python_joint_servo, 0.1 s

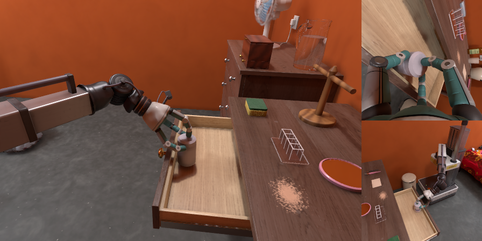R joints -55 120 120 -50 -62 128, 646 553 1, 83 -1 -56, 27 -87 42, 40, tips 0 -36 146, 6 3 141, -35 21 146. Torso joints 420. Camera 678 -44 388, -8 87 -48, 99 10 2
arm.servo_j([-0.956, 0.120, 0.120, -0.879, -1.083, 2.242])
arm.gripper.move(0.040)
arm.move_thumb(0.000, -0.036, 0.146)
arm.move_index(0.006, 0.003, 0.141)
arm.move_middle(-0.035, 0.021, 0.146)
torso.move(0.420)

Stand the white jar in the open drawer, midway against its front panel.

arm.servo_j([-0.958, 0.120, 0.120, -0.880, -1.085, 2.244])
arm.gripper.move(0.025)
arm.move_thumb(-0.001, -0.018, 0.140)
arm.move_middle(-0.016, -0.002, 0.137)
